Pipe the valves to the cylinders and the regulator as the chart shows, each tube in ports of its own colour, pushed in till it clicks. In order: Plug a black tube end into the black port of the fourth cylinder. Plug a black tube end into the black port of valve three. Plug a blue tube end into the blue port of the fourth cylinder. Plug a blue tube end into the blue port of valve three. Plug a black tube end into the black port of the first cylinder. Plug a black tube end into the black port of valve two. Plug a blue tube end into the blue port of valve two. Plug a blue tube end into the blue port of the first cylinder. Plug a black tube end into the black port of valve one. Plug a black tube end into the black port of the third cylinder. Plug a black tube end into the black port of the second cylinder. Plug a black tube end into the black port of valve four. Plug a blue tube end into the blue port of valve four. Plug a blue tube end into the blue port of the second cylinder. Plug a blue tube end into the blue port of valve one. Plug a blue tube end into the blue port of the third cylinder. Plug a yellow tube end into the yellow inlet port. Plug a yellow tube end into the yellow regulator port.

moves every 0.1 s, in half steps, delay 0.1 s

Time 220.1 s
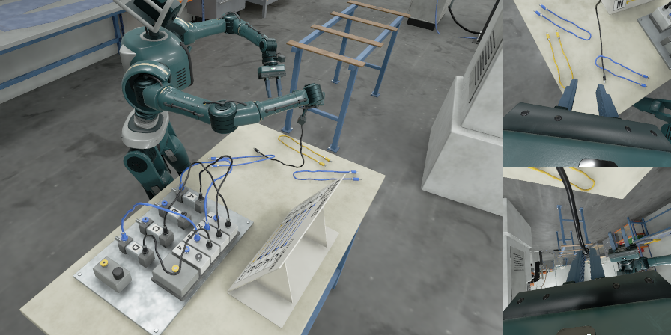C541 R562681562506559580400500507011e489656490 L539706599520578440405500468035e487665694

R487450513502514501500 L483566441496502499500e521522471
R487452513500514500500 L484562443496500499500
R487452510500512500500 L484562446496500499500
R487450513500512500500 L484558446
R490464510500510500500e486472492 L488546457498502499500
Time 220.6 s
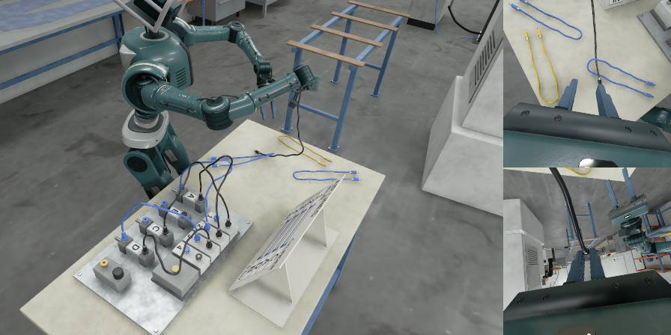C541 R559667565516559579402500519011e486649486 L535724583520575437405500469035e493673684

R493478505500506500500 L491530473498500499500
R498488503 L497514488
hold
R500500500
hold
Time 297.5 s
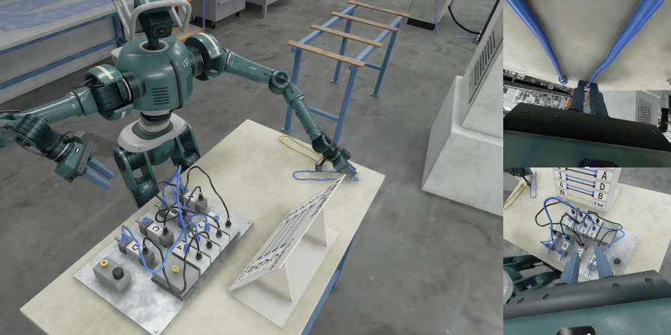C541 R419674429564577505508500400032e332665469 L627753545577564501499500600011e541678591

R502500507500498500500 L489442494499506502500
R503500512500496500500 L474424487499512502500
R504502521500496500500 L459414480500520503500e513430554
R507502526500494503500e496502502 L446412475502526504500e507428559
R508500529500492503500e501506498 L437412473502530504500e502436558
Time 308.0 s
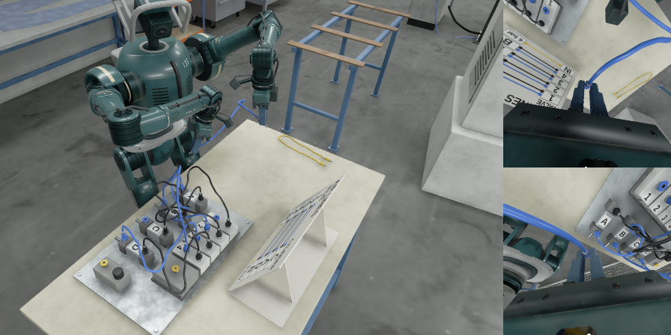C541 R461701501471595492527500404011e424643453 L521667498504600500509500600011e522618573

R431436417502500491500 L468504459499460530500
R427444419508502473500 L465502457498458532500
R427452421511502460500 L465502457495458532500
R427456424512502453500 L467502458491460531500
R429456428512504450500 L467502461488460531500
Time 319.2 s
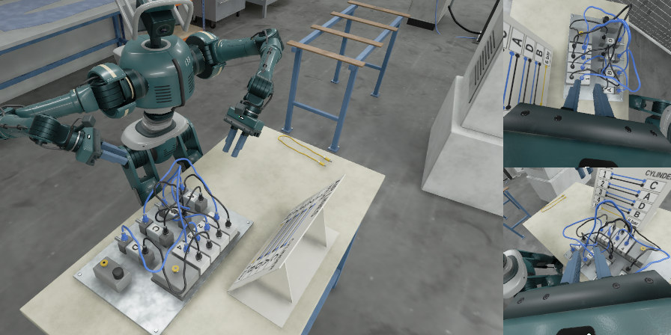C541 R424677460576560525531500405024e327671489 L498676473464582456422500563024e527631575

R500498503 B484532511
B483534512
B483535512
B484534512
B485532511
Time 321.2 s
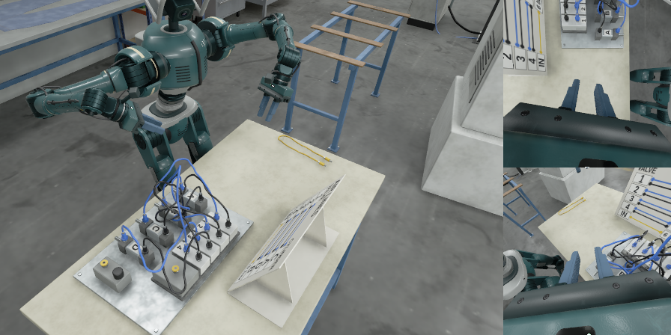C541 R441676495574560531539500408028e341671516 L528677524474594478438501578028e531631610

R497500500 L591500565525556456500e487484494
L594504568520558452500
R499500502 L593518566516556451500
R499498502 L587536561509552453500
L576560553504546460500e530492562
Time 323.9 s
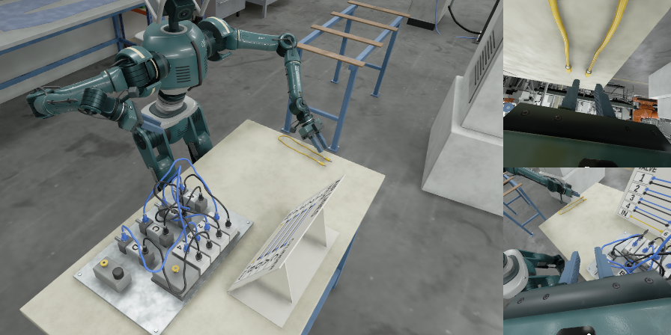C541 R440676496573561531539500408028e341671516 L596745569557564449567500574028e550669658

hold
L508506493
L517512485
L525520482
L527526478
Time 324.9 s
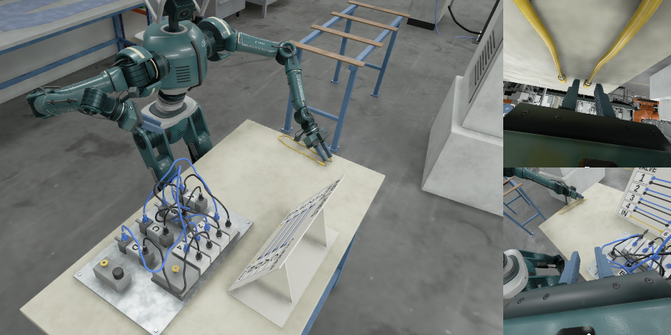C541 R440676496573561531539500408028e341671516 L602753564557564449567500574028e550675650

hold
L500502500500500500472
hold
hold
hold
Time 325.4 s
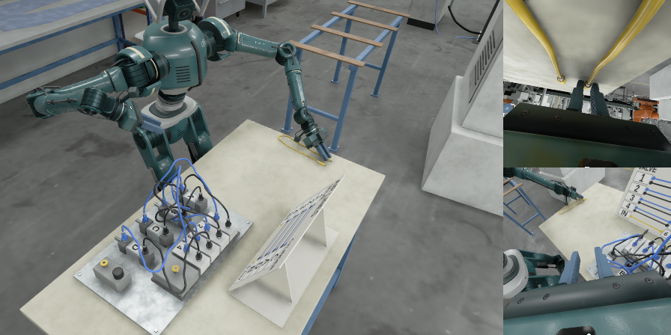C541 R440676496573561531539500408028e341671516 L602753564557564449567500574012e550675650

hold
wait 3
R500500500500500500507 L498490499
R503502500 L497472498
R507502501500498500500 L494440495502498501500
R512504502500496500500 L483416489
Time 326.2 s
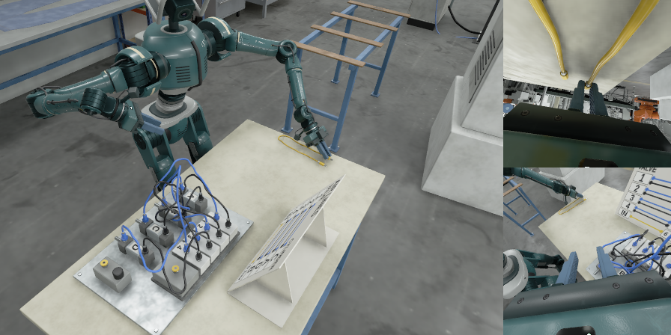C541 R441676496573561531539500408035e341671515 L602747563557564449567500575011e551671651

R520506501499494502500 L469402481503498502500
R527508501499492502500 L459398475
R530508501500492503500 L456398472505500504500
R529508502500492503500 L454402474503498505500
R530508504499492502500 L454400471503498505500
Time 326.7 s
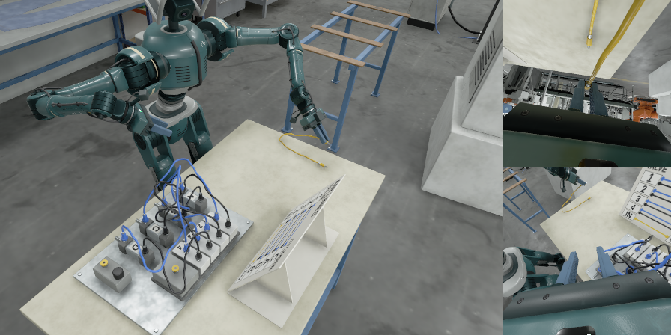C541 R447678496570562536546500411035e346668509 L591720557556567451566500576011e550652652

R532510502499490502500 L452396470
R532510502499490502500 L451392469503500502500
R532508502499492502500 L451394471505498504500e482434481
R532508502499492502500 L452396470505498504500e479436478
R532510502499490502500 L456398472503498502500e478442480
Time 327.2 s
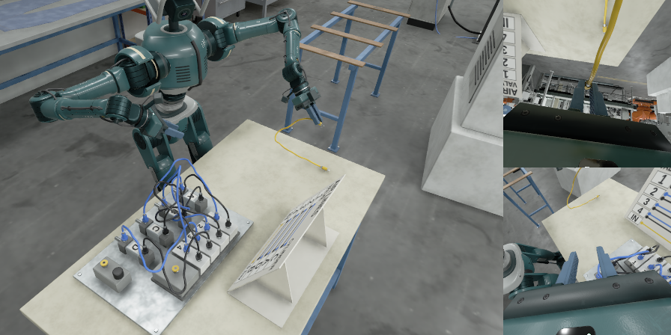C541 R456681497565563541553500415035e353665501 L578692550555570454565500576011e546635648

R532510502499490502500 L466406478e478452485
R530508504500492500500 L475412483500500503500
R529506502498492499500 L482420488
R527506501497492500500 L485422490502500501500
R527508501499492502500 L486424492502498501500
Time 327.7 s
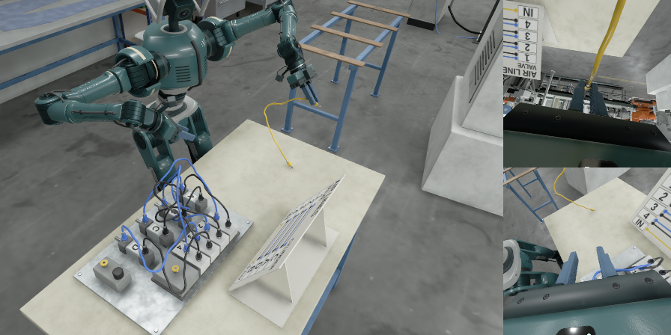C541 R464683497561564546560500420035e360662495 L571669546553572455564500577011e541625645

R529508502499492502500 L485424490
R529508502499492502500 L485424490502500501500e479468488
R527508501499492502500 L487424490e477468487
R526508503499492502500 L489428491
R526508503499492502500 L486430492
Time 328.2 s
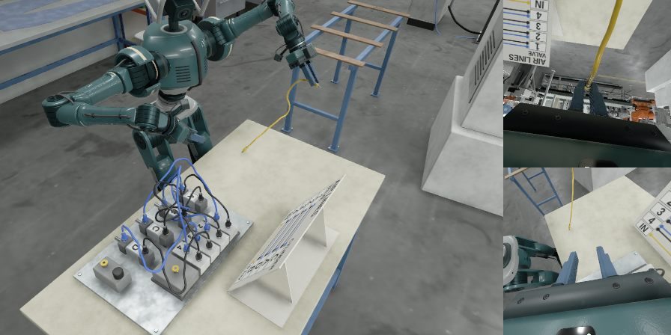C541 R471685498556566550566500425035e369660490 L567649543553573456564500577011e536618642

R529508502499492502500 L486432492502498501500
R535512505499492502500 L486432492
R548522507499486502500 L491446493
R565534511497482500500 L495464496e486484492
R583544515496478502500 L498484499
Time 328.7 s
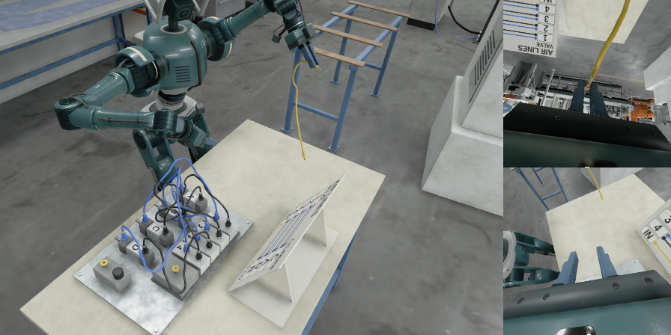C541 R483691499549567555575500434035e383659484 L564633541553573457563500577011e532613637

R593552518495474503500e618496477
R597556519495472503500e629500486
R597556519495474503500e632504498 L503502500
R592554520495474503500 L502504501
R589550520494476501500 L500506503
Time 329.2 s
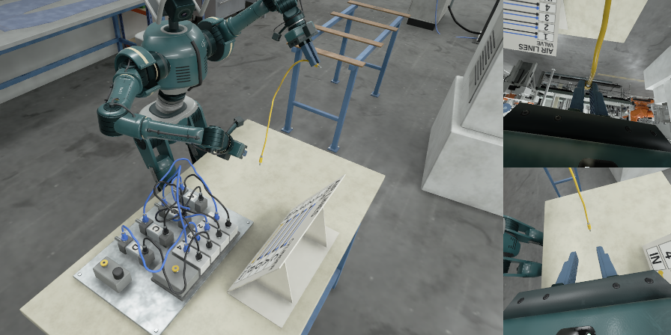C541 R508705504532571563589501455035e417660482 L564633541553573457563500577011e531613637

R577548526496480499500 L502518507e508498512
R562544531497484500500 L503536510e515504517
R549538534497488500500 L504550514e517512521
R543538537497492500500 L506556515e517518521
R538534536497492500500 L506556515e517518521
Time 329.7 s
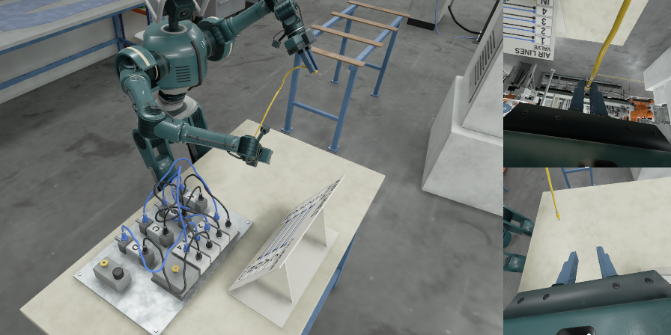C541 R524717513522572566595500468035e439665489 L565643544553573457563500577011e534615642

R537532534497492500500 L504554514e515516520
R535532536497492500500 L504556514e515516517
R537534537497492500500 L503560515e515518517
R537534537497492500500 L505558517e515520517
R537532534498492499500 L506554515e513520516
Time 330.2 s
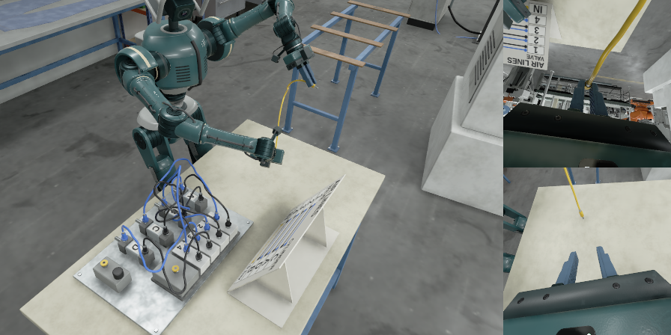C541 R534726523516574565597500476035e453670498 L566659548553573457563500577011e538620647

R527524527498494499500 L504540511e510514510
R518514517 L502528507e505508507
R508506506 L500512503
hold
R500500500500500500500
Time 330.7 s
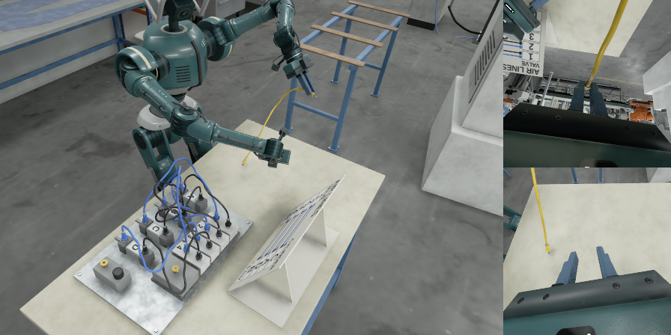C541 R539729527514574565598500479035e458672503 L567665550553573457563500577011e540622648

L500500500
hold
hold
hold
hold
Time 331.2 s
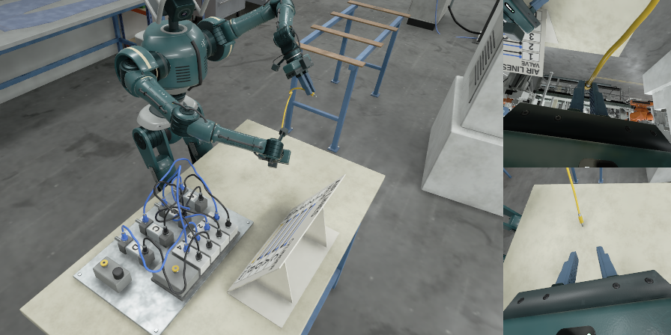C541 R539729527514574566598500479035e458672503 L567665550553573457563500577011e540622648

hold
hold
hold
hold
hold
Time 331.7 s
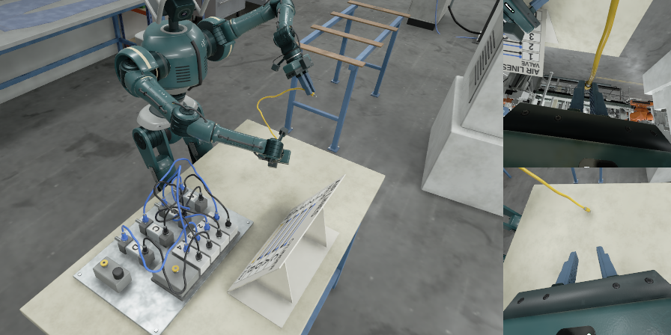C541 R539729527514574565598500479035e458672503 L567665550553573457563500577011e540622648

hold
hold
hold
hold
hold
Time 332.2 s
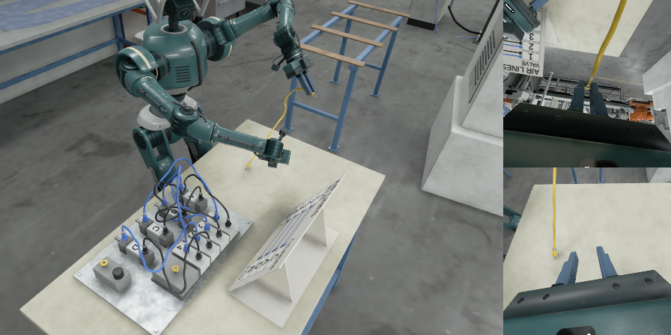C541 R539729527514574565598500479035e458672503 L567665550553573457563500577011e540622648

hold
hold
hold
hold
hold
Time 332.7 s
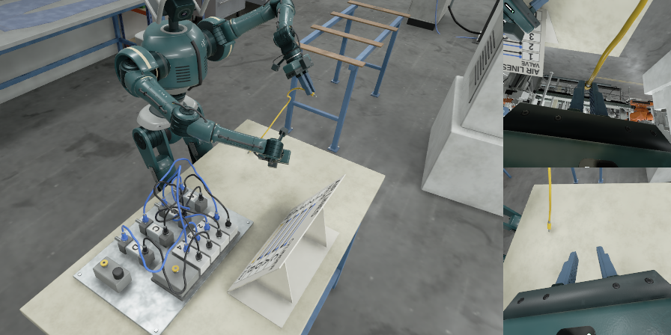C541 R539729527514574565598500479035e458672503 L567665550553573457563500577011e540622648

hold
hold
hold
hold
hold
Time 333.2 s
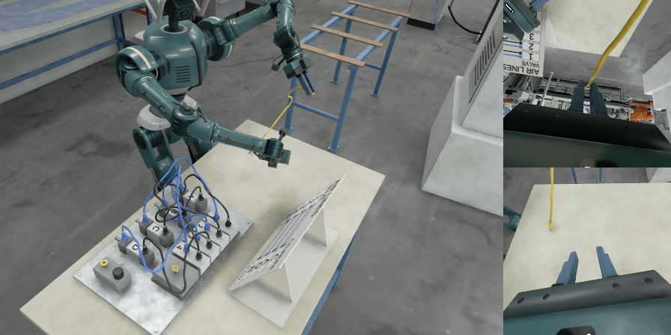C541 R539729527514574565598500479035e458672503 L567665550553573457563500577011e540622648

hold
hold
hold
hold
hold
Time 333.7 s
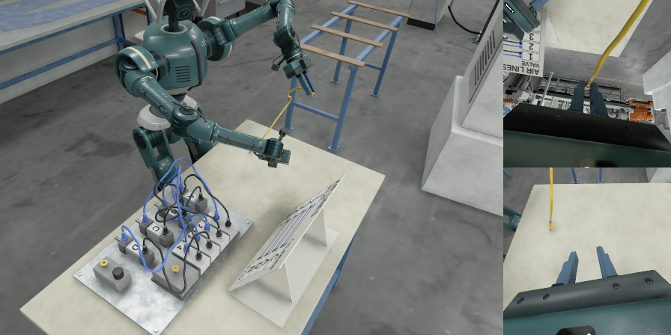C541 R539729527514574565598500479035e458672503 L567665550553573457563500577011e540622648

hold
R493502509493504502500
R483502522486510504500
R470502535479520507500
R458504546474526510500
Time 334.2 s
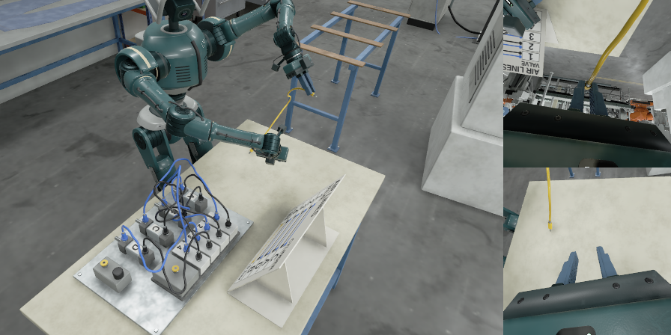C541 R535730531517581557596500471035e453668498 L567665550553573457563500577011e540622648

R451506558470530512500
R446508567466532517500e501410506
R446516574467534519500
R450528575467536522500
R458540572470534522500
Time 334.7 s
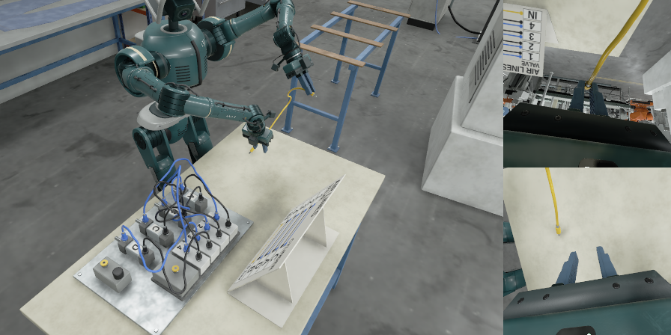C541 R522733549516596524583500444035e455647501 L567665550553573457563500577011e540622648

R468544566474530520500
R473546563478528521500e565484585
R477544558481526521500e559496586
R483536547485520516500e544510566
R487524533488514511500e527518540
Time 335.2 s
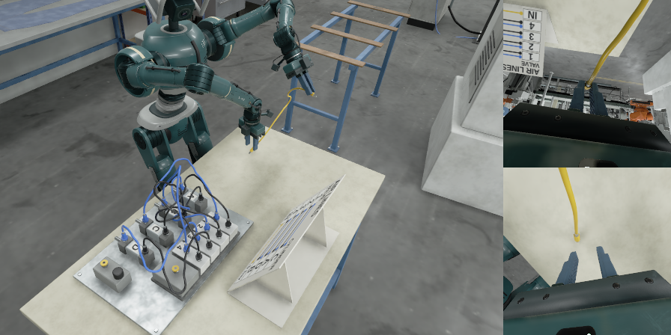C541 R515745565502600502567500426035e471643522 L567665550553573457563500577011e540622648

R493512518e513516516
R497504507499502502500
R499500502
hold
hold
R502504501
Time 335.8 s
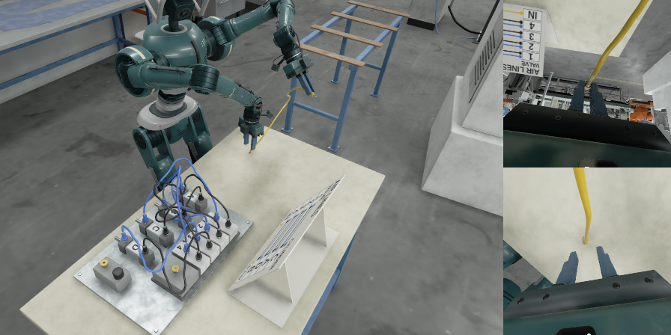C541 R514746567500600499565500424035e473645525 L567665550553573457563500577011e540622648

R505510504503500500500
R509518507505500497500
R513524510505502494500e503534493
R513524510505502494500e502540488
R509520507504500495500e501526493
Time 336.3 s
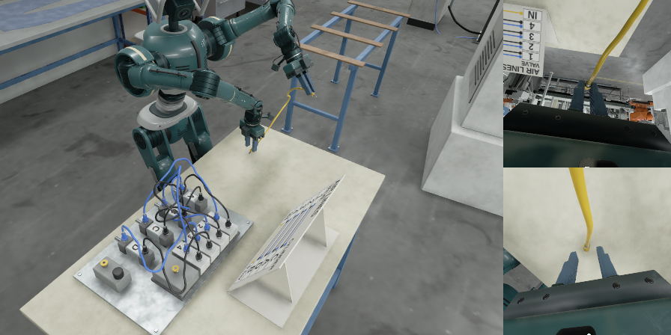C541 R517751569503600503564500423035e473651523 L567665550553573457563500577011e540622648

R506512505
hold
R500502500
R500500500500500500465
R500500500
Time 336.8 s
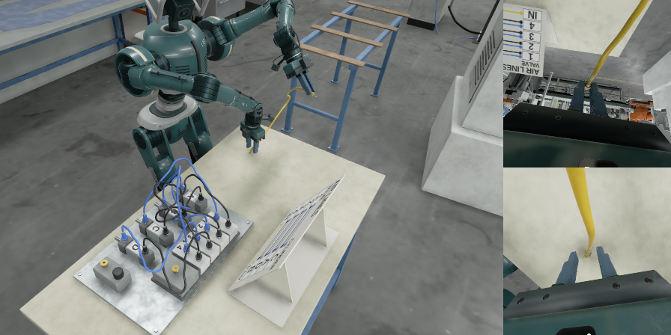C541 R517753570504600503564500424030e474653523 L567665550553573457563500577011e540622648

R500500500
hold
hold
hold
hold
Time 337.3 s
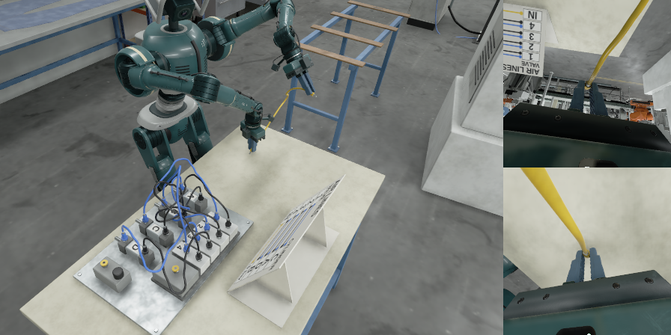C541 R517753570504600504564500424011e474653523 L567665550553573457563500577011e540622648

hold
hold
R500486500499500502500 L501500506503496505500
R498466499498498503500 L502502514508490512500
R500436500499494502500 L502506527515482522500
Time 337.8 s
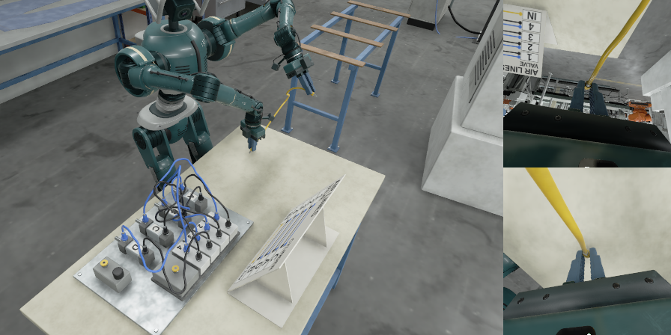C541 R517749570503600503565500424011e473651523 L567665551551576461561500580011e540622647

R501412498502486497500e480448484 L502508540524474534500
R501396496510472490500e460442460 L503512551528468545500
R502386494521462483500e445454438 L504512559529462554500
R503386493525460482500e437472429 L504512562525460558500
R505390491528460481500e437490432 L504512559522460559500
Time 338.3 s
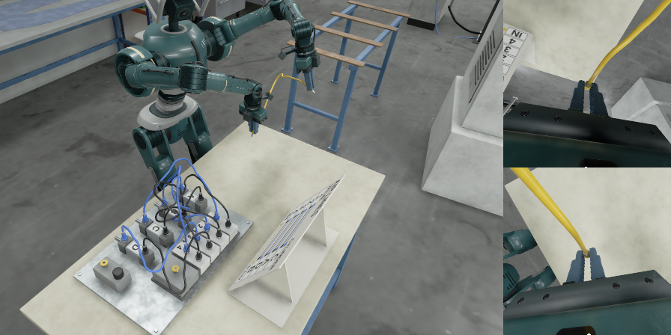C541 R518721568511598517582500443011e462639511 L568668565519598492533501594011e540624641

R503394493528460484500e445506441 L505514558518462558500
R506390492530458485500e453516450 L504514559512462558500
R506388492533456488500e466522463 L504514562507460562500
R505388494535456492500e480528474 L506514563503458564500
R505394494532458495500e496524489 L507512559498462560500
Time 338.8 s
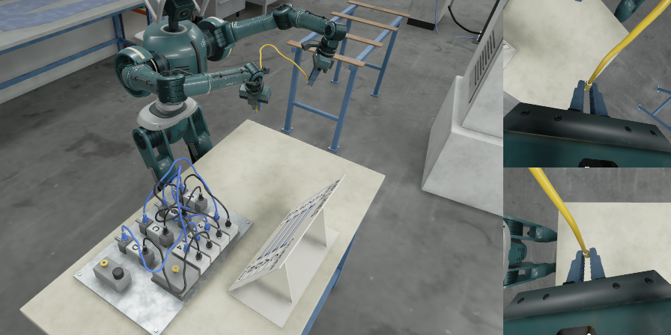C541 R519692566510587548598500479011e450642499 L569672581464593498497500600011e545634641

R503404493529462495500e507516501 L506512553495466555500
R502430497522472497500 L503508541496476540500
R502456501514482501500 L503504525497484526500
R500480500507492501500 L500502510498492512500
R500494500503498500500
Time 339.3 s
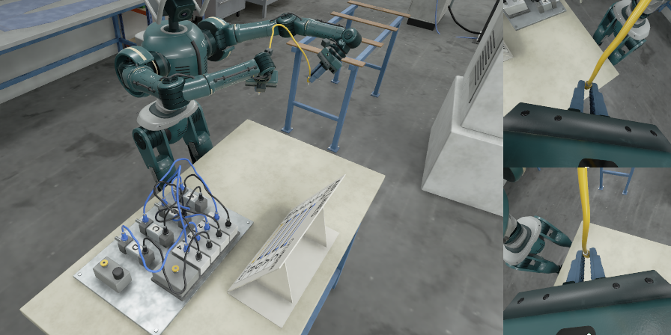C541 R520675565499577564600500501011e453645500 L570674590437576485476500597011e548642647

hold
hold
L500500500
hold
B500499500
B501497499
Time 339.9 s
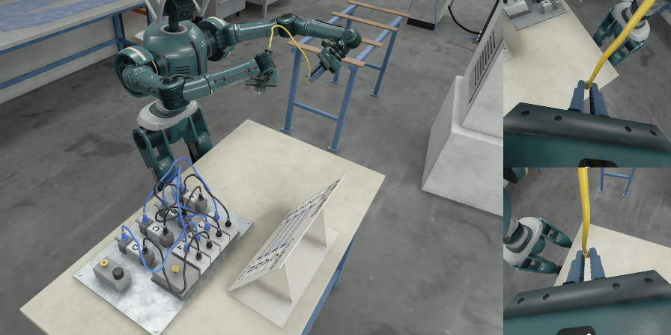C541 R520675565499576565600500501011e453645500 L570674590437577485477500597011e548642647

B502495497
B502493496
B503490495
B504487494
B505485492
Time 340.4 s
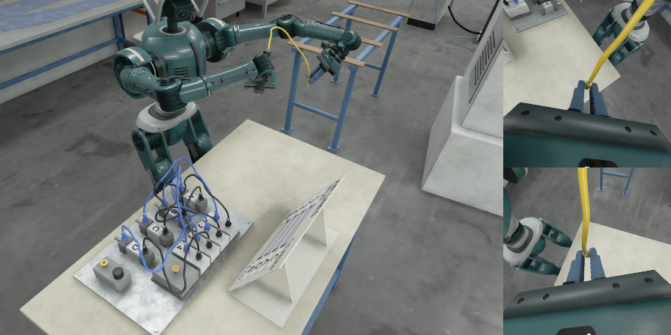C541 R518675560500577564600500500011e449645495 L568674585437577486478500598011e547642641

B505483491
B506481490
B507478489
B507476487
B508474486
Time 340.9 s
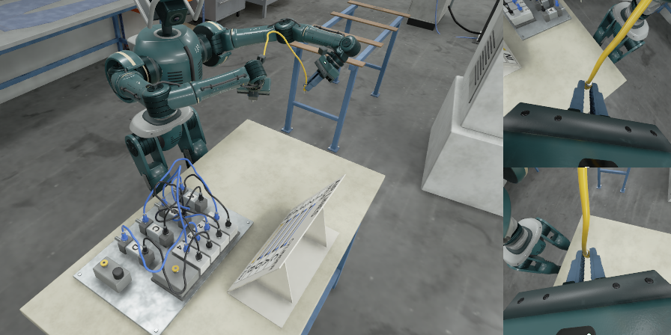C541 R512675547502576564600500496011e441645483 L564674570437577488481500598011e544642625

B509472486
B509470485
B509468484
B510467483
B510466482
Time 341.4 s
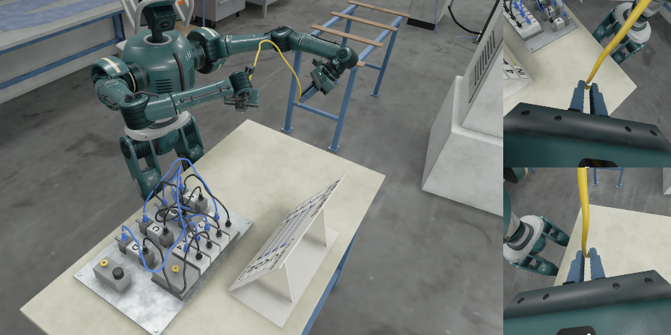C541 R502675526506576564600500490011e427645467 L555674546436577492487500599011e539642602

B511465481
B511463481
B511462481
B512461480
B512460479
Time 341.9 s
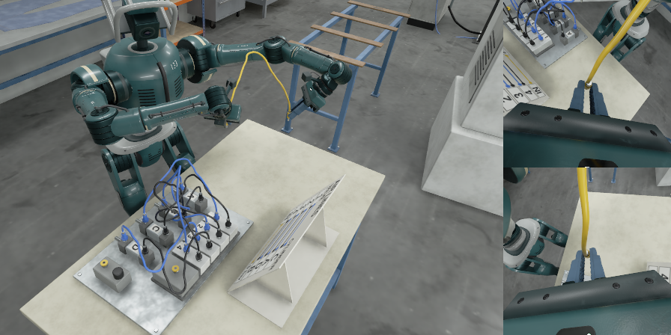C541 R489675502511576564599500483011e409645448 L543674518436577497494500600011e531642575

B512459479
B512459479
B512460479
B512459479
B512459479
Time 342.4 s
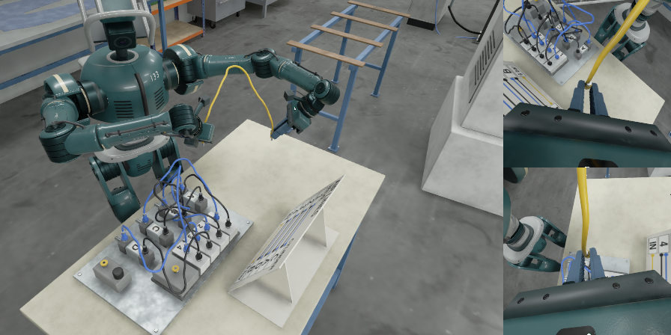C541 R472675477516576563597500476011e388645429 L527674488436577502502500600011e519642546

B512459479
B512460479
B512461480
B511462480
B511463481
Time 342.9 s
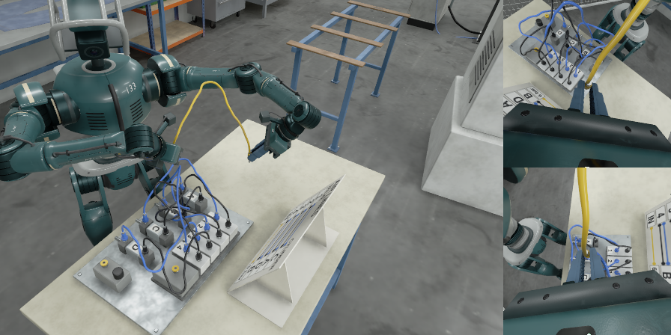C541 R453675452521576561595500468011e366645411 L509674460436577507510499599011e505642518

B511464481
R500500500 B511465482
B510465482
B510467483
B509469484
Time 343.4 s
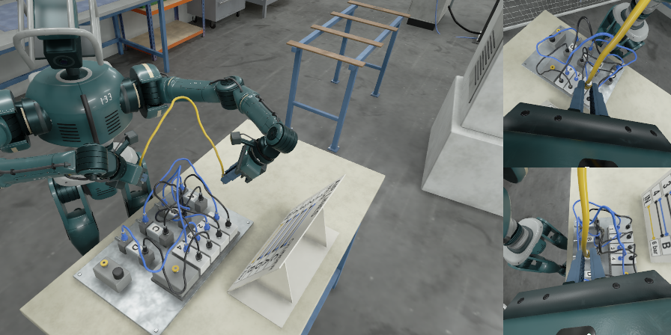C541 R435675432525576560592500462011e345645398 L491674436437577511517499599011e492642495

B509471485
B508473486
B508475487
B507477488
B507479489
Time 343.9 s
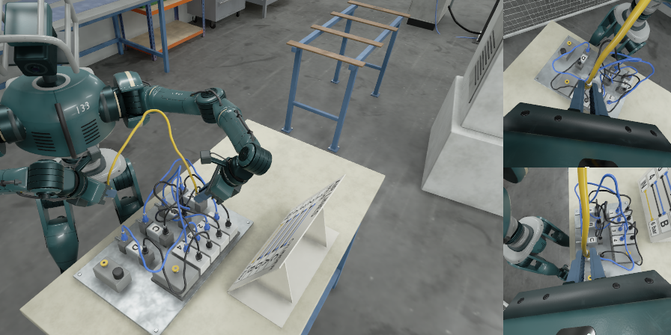C541 R420675418528576558590500457011e329645388 L476674418438577515522499598011e481642478

B506481490
B505484492
B504486493
B503488494
B503491495
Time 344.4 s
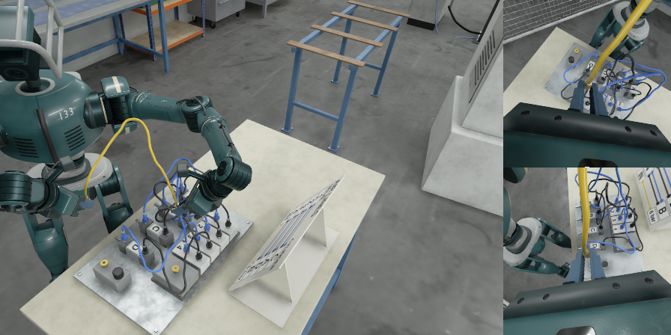C541 R410675409530576557589500454011e319645383 L466674408438577517525500597011e473642468

B502494497
B501496498
hold
hold
hold
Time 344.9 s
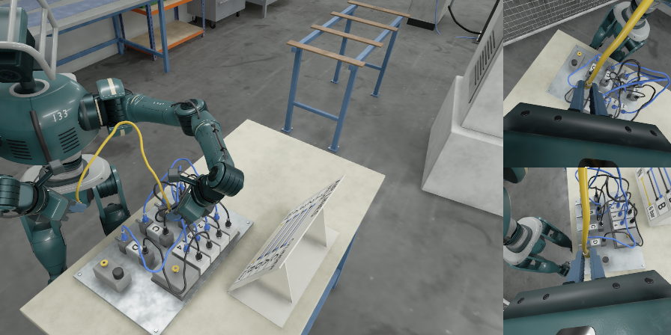C541 R407675407530576557588500453011e317645382 L464674405438577517526500597011e472642466

hold
hold
R500502500 L500502500
R502516501 L499516502
R502536504 L499536502
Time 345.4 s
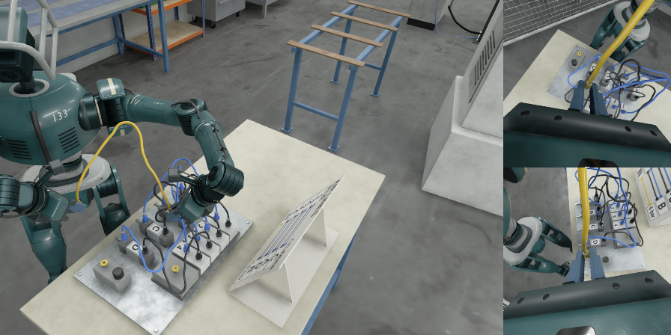C541 R407676407530576557588500453011e317646382 L464676405438577517526500597011e472643466

R502566504 L499566504
R503592505e496542492 L498594506500500503500e517536514
R505608507e498548493 L498610506e514540514
R505614507e501552496 L498616506e513546510
R505616507e504556498 L498616506e509550505
